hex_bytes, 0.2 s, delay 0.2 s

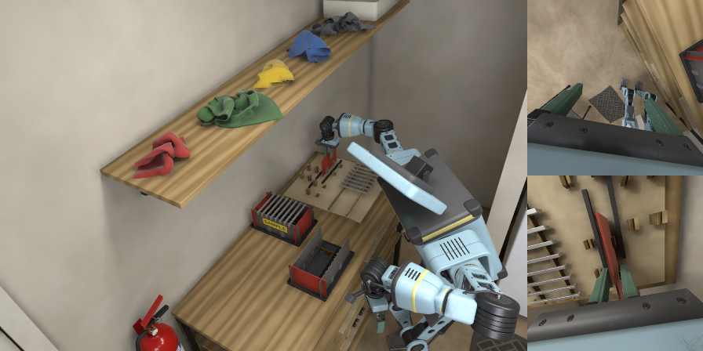R 191 1349 1839, 0 100 0, -83 0 56, 20. L 198 1190 734, 0 100 0, -11 0 99, 110. Base. Camera 2275, -8 62 78, 99 14 0

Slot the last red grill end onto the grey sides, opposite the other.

7FC7FC8078027FE7F6FFF800800800800800800000800800800
